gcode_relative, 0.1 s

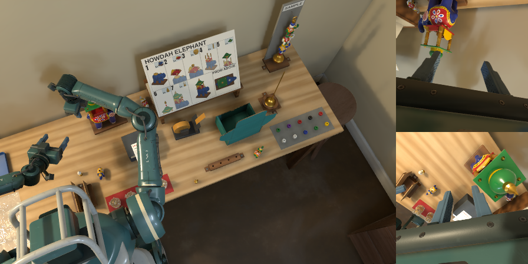R 568 -134 1052, 3 7 -100, 81 -58 -2, 36. L 508 -3 1024, 71 -48 -51, 56 83 -1, 76. Base. Camera -172 -271 2325, 32 -18 -93, -45 -89 2

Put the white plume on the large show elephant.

T1 G91 G1 X-11.3 Y10.3 Z-18.7 A0.3 B-0.6 C3.7 S35.7
T2 G91 G1 X-10.0 Y22.0 Z-2.4 A1.6 B1.8 C0.0 S75.7
